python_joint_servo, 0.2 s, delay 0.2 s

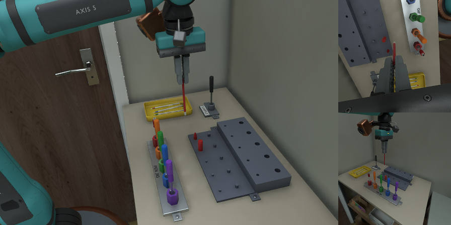R joints -5 -14 99 0 95 -85, 502 39 281, 0 -1 -100, -100 0 0, 5. Camera 363 -569 597, 13 82 -56, 97 -21 -8
arm.servo_j([-0.090, -0.246, 1.720, -0.006, 1.663, -1.476])
arm.gripper.move(0.005)

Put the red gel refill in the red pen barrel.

arm.servo_j([-0.301, -0.352, 1.849, 0.002, 1.642, -1.266])
arm.gripper.move(0.006)
